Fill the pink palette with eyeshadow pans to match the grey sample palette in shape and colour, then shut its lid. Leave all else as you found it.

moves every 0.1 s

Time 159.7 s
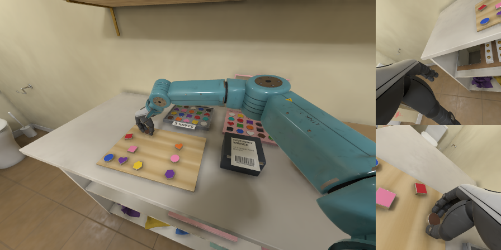C538 R457591358499600501419499558026t515526624i524567625m507567625e548537327 L389576260500600500540500408096t515512623i521394624m504394625e386520165 E476538

hold
hold
R500499500t500505499m499496499
R500498500
R500494500
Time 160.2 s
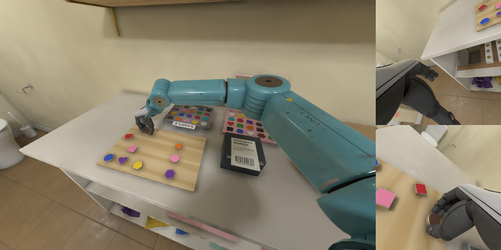C538 R457590358499600501419499558026t515526624i524567625m506568625e548537327 L389576260500600500540500408096t515512623i521394624m504394625e386520165 E476538

R502490500
R509487501500499500500
R519487503500498500500
R532489505500497500500
R542492506500497500500e539496500
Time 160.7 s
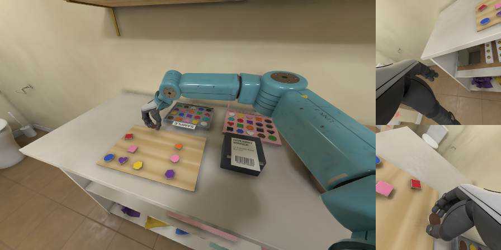C538 R467584359498600501417498556026t515526624i524567625m506567625e556535327 L389576260500600500540500408096t515512623i521394624m504394625e386520165 E476538

R548496507500497500500e546498497
R552499507e548501494
R554500507500498500500e546504492
R554500508500497500500e545506489
R553500508499497499500e543506486
